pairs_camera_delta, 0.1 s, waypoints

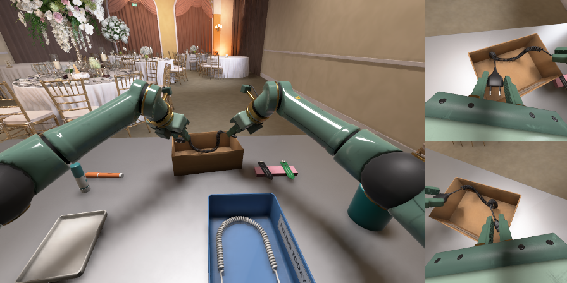R 69 -33 630, -47 40 79, 72 -34 60, 13. L -106 -17 604, 25 40 88, 92 19 -35, 34. Base. Camera 392, 0 -88 -48

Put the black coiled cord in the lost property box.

R: position x=-18 y=+32 z=+15 rotation rx=-4.0 ry=+0.8 rz=-4.2 grip=-12 | L: position x=+19 y=+31 z=+20 rotation rx=-7.2 ry=-8.0 rz=-1.2 grip=-34 | base forward=+0 left=+0 turn_left=+0.0
